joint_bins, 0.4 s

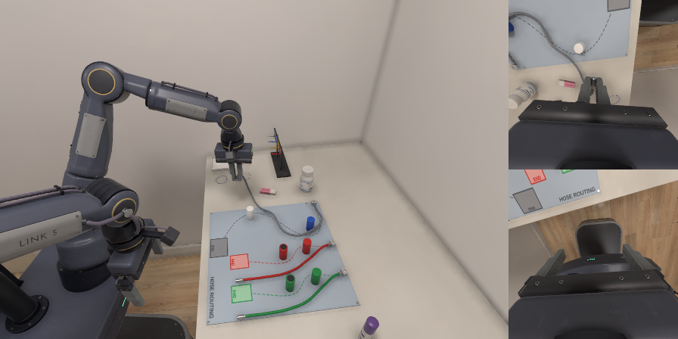R joints -45 26 7 106 -17 66 60, 306 40 181, 0 0 -100, 0 -100 0, 110. L joints 30 22 16 86 -27 69 -100, 462 405 153, 1 0 -100, -100 6 -1, 10. Torso joints 424. Camera 576 -258 713, -7 78 -62, 100 5 -4

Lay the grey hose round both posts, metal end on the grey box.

128 128 128 128 128 128 128 255 117 125 128 188 113 83 149 0 128
